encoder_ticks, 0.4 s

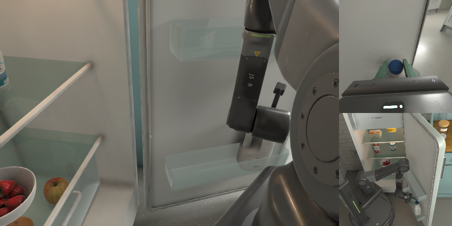R joints 49 78 105 18 -67 0, 307 -472 68, 35 -83 -43, -92 -39 1, 41. Torso joints 220. Camera 92 201 469, 58 -61 -54, -71 -70 3
2603,2933,3238,2251,1284,2051,41,220

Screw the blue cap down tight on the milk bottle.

2594,2933,3233,2273,1286,2058,60,220
